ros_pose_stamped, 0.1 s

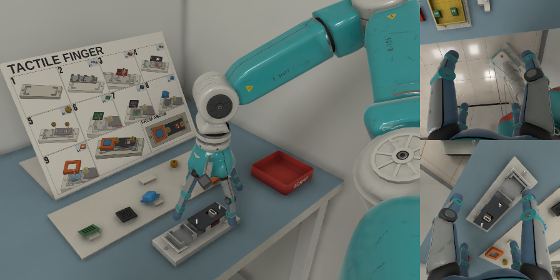R 268 -521 72, 0 0 -100, 71 -71 0, 121, tips 0 -67 125, 74 0 124, 0 67 125, -74 0 124. L 416 -49 260, 0 0 -100, 0 -100 0, 126, tips 0 73 123, 73 0 123, 0 -73 123, -73 0 123. Camera 208 36 536, 10 -85 -51, -99 -14 4
right_pose: {position: {x: 0.2675, y: -0.5209, z: 0.0720}, orientation: {x: 0.924, y: 0.383, z: -0.001, w: 0.001}}
right_gripper: {position: 0.1206}
right_thumb: {thumb_x: 0.0000, thumb_y: -0.0668, thumb_z: 0.1253}
right_index: {index_x: 0.0744, index_y: 0.0000, index_z: 0.1235}
right_middle: {middle_x: 0.0000, middle_y: 0.0672, middle_z: 0.1252}
right_ring: {ring_x: -0.0742, ring_y: 0.0000, ring_z: 0.1236}
left_pose: {position: {x: 0.4156, y: -0.0495, z: 0.2603}, orientation: {x: -1.000, y: 0.000, z: 0.001, w: 0.000}}
left_gripper: {position: 0.1261}
left_thumb: {thumb_x: 0.0000, thumb_y: 0.0727, thumb_z: 0.1231}
left_index: {index_x: 0.0728, index_y: 0.0000, index_z: 0.1231}
left_middle: {middle_x: 0.0000, middle_y: -0.0728, middle_z: 0.1231}
left_ring: {ring_x: -0.0728, ring_y: 0.0000, ring_z: 0.1231}

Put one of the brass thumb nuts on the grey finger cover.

right_gripper: {position: 0.1261}
right_thumb: {thumb_x: 0.0000, thumb_y: -0.0730, thumb_z: 0.1234}
right_index: {index_x: 0.0728, index_y: 0.0000, index_z: 0.1227}
right_middle: {middle_x: 0.0000, middle_y: 0.0728, middle_z: 0.1231}
right_ring: {ring_x: -0.0728, ring_y: 0.0000, ring_z: 0.1235}
